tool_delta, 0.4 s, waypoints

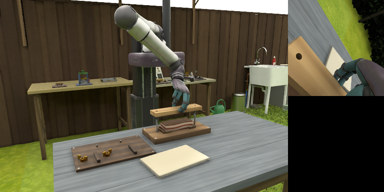R 152 270 962, -34 92 -20, 39 -5 -92, 52, tips 15 12 124, 24 79 126, 7 80 125, -10 42 56, -22 41 51. Base. Camera 397, 0 21 98, 100 2 0

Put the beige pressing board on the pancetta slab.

R505499510500500500485t502529494i498484497m499485496r500500501l500500500
